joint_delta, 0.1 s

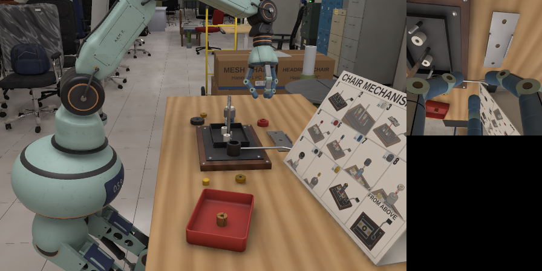R joints -29 23 80 -25 74 51, 488 177 998, 8 -32 -94, 97 -21 15, 34, tips 0 -25 146, 22 13 147, -22 12 147. Torso joints 194. Base. Camera 454 -907 1304, -14 91 -39, 99 15 0

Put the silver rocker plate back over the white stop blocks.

R516606374472526353499t500500500i500500500m500501500 B500500500
